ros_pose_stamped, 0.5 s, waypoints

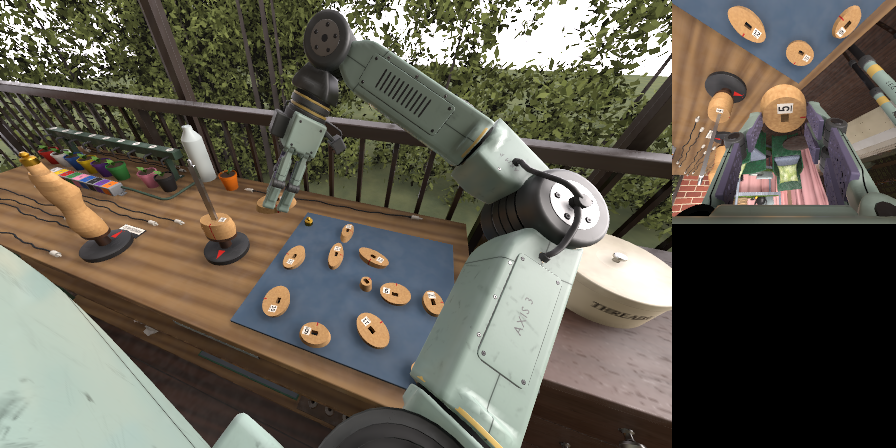R 481 334 263, -43 25 -87, -63 -77 9, 50. Base. Camera 228 44 506, 64 40 -66, 53 -85 0
pose: {position: {x: 0.4811, y: 0.3336, z: 0.2630}, orientation: {x: -0.906, y: 0.335, z: 0.256, w: 0.044}}
gripper: {position: 0.0498}
base: {forward: 0.0000, left: 0.0000, turn_left: 0.000}

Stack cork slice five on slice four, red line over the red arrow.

pose: {position: {x: 0.4668, y: 0.5206, z: 0.3352}, orientation: {x: -0.808, y: 0.526, z: 0.242, w: 0.105}}
gripper: {position: 0.0444}
base: {forward: 0.0001, left: 0.0001, turn_left: 0.000}
